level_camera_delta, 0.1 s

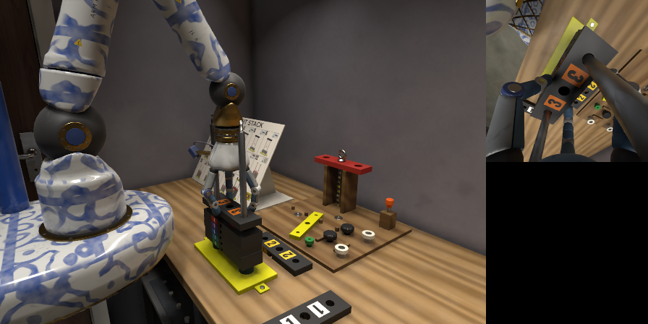R -38 287 648, -2 100 0, 82 2 57, 76, tips 0 -34 148, 49 30 150, -39 26 148. Base. Camera 431, -1 28 96, 100 3 0

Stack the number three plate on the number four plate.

R500510500500500500485t500532486i496477498m502476497
